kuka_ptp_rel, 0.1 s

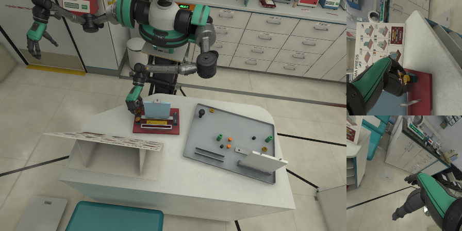R joints 4 59 41 110 60 -99 7, 399 -521 221, -1 0 -100, 98 -20 -1, 96, tips 15 -12 123, 21 106 124, 4 106 125, -13 107 122, -28 104 102. L joints 91 21 -104 107 32 -83 55, 504 7 55, 31 47 -83, -85 52 -3, 17, tips 15 -24 124, 15 -69 125, 7 -43 74, -10 -40 66, -21 -39 59. Torso joints 287. Base. Camera 1013 278 868, -55 -8 -83, -26 96 8

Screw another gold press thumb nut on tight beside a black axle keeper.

R: PTP_REL {A1 0.00, A2 0.01, A3 -0.02, A4 -0.06, A5 0.00, A6 0.03, A7 -0.03}
L: PTP_REL {A1 -0.01, A2 0.43, A3 0.21, A4 0.30, A5 0.13, A6 0.30, A7 0.05}
L: GRIP(17.4)
